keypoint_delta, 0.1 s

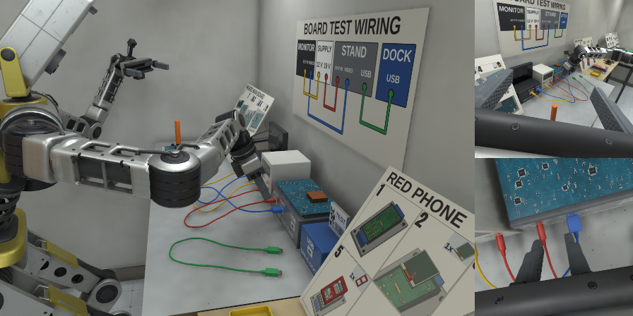R 70 396 835, 43 90 7, 16 0 -99, 31. L -305 121 1273, 76 7 -65, -65 13 -75, 110. Base. Camera 480, 0 34 94, 100 0 0

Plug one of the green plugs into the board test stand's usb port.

R499494455505499492497499491 L500500500 B500500500
